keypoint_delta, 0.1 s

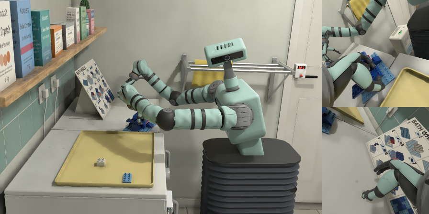R -183 601 2107, 1 100 0, -85 1 -53, 64, tips 13 1 104, 18 78 105, 3 78 105. L -69 627 1726, 13 99 -4, -33 1 -95, 16, tips 14 -20 91, 14 -59 92, 5 -37 54. Base. Camera 1527, 1 30 95, 100 -4 0

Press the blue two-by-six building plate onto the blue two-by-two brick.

R500500500503501503495501498t499500500i500500500m500500500 L501501498505499514495499485t500493497i501508497m500500500 B500500500
